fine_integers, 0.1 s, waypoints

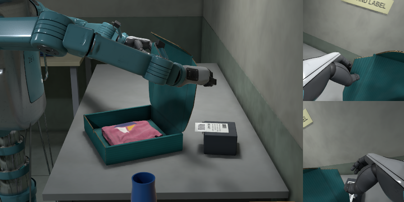R 685 -233 284, 9 86 -50, 99 -10 0, 44, tips 14 18 124, 22 76 125, 4 76 125. L 560 156 254, 49 -72 -50, -83 -56 0, 0, tips 17 -42 123, 22 -53 125, 4 -53 123. Base. Camera 533 -1470 681, 1 94 -35, 100 -2 -1
68524,-23272,28414,-16768,-15142,-9711,4372,1449,1753,12384,2163,7641,12528,399,7609,12525,55973,15637,25429,20968,-11077,12146,0,1721,-4181,12290,2158,-5320,12519,395,-5310,12275,0,0,0

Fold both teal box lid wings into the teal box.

68738,-22474,28221,-16816,-15206,-9765,4341,1461,1728,12385,2160,7650,12526,403,7654,12521,55958,15642,25464,20950,-11088,12105,0,2469,-7279,10503,1936,-3221,11427,527,-3799,11270,-1,-37,0
